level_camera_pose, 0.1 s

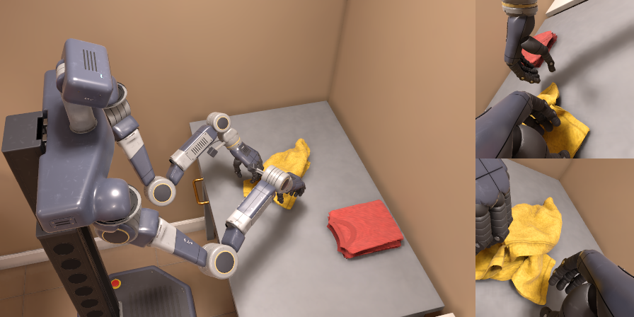R 168 1286 1032, 0 100 0, 57 0 82, 32, tips 15 24 124, 21 71 125, 4 72 125, -12 72 122, -28 74 110. L 34 1286 1118, 0 100 0, -90 0 44, 35, tips 15 -22 125, 21 -72 125, 4 -72 126, -13 -72 122, -28 -74 109. Base. Camera 2180, 0 73 68, 100 0 0
R542822508500600500557500582032t500500500i500500500m500500500r500500500l500500500 L509821530500600500410500544035t500500500i500500500m500500500r500500500l500500500 B500500500

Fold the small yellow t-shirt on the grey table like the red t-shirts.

R545826511500600500557500582034t500498500i500501500 L510826526500600500412500547035
